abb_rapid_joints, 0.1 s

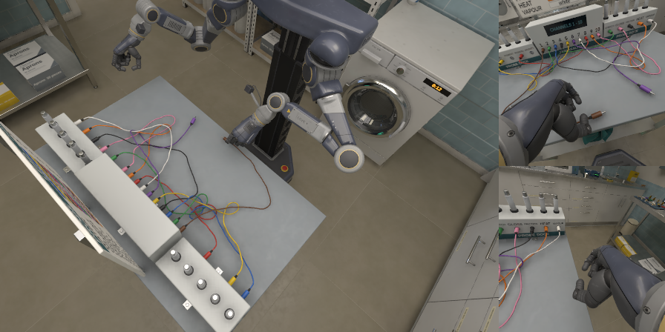R joints 86 38 -52 113 44 -88 34, 441 -399 131, 24 35 -91, 82 -58 0, 10, tips 17 29 107, 17 65 108, 7 44 74, -10 41 66, -21 39 60. L joints 61 64 -122 139 10 -72 106, 330 67 63, 4 -42 -91, -100 -10 0, 12, tips 18 -28 106, 17 -66 108, 6 -43 74, -10 -40 66, -21 -39 60. Torso joints 577. Base. Camera 804 471 982, -41 -26 -88, -68 73 10
T_ROB_R: MoveAbsJ [86.4,38.2,-52.3,113.5,44.5,-87.9,33.6], vmax, fine, tool0;
T_ROB_R: g_MoveTo 10.0;
T_ROB_R: Set_thumb [17.4,29.2,106.6];
T_ROB_R: Set_index [17.4,64.8,108.0];
T_ROB_R: Set_middle [6.5,43.6,73.9];
T_ROB_R: Set_ring [-9.7,40.7,65.6];
T_ROB_R: Set_little [-21.4,38.9,59.6];
T_ROB_L: MoveAbsJ [60.9,63.5,-122.1,139.4,9.5,-72.3,105.6], vmax, fine, tool0;
T_ROB_L: g_MoveTo 12.2;
T_ROB_L: Set_thumb [17.5,-27.6,106.1];
T_ROB_L: Set_index [17.3,-66.2,107.8];
T_ROB_L: Set_middle [6.5,-43.5,73.9];
T_ROB_L: Set_ring [-9.6,-40.2,65.8];
T_ROB_L: Set_little [-20.9,-39.2,59.8];
Set_torso [576.8];
Set_base [0.0,0.0,0.0];

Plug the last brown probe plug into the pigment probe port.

T_ROB_R: g_MoveTo 10.3;
T_ROB_R: Set_thumb [16.9,28.8,106.4];
T_ROB_R: Set_index [17.6,64.8,107.6];
T_ROB_R: Set_middle [6.5,43.7,74.1];
T_ROB_R: Set_ring [-9.7,40.7,65.3];
T_ROB_R: Set_little [-21.2,38.9,59.7];
T_ROB_L: MoveAbsJ [59.0,59.7,-125.5,135.9,4.3,-72.3,107.0], vmax, fine, tool0;
T_ROB_L: g_MoveTo 14.3;
T_ROB_L: Set_thumb [17.0,-26.0,106.1];
T_ROB_L: Set_index [16.8,-67.8,107.8];
T_ROB_L: Set_middle [5.7,-43.7,74.0];
T_ROB_L: Set_ring [-9.6,-40.2,65.4];
T_ROB_L: Set_little [-21.5,-39.1,59.0];
Set_base [0.1,0.0,0.0];
